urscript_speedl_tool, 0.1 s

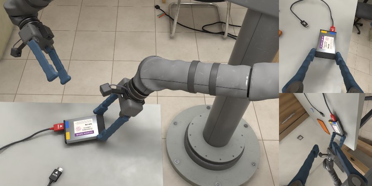R -225 653 541, 52 30 -80, 30 82 49, 50. L -106 767 455, -60 79 -12, -20 0 98, 74. Camera 800, 1 80 59, 100 -1 0

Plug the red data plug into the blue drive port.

speedl(in_tool([0.000, 0.000, 0.000, 0.00, 0.00, 0.00]), a=5) # right
rq_move(151) # right
speedl(in_tool([-0.016, 0.005, 0.013, 0.00, 0.00, 0.00]), a=5) # left
rq_move(123) # left
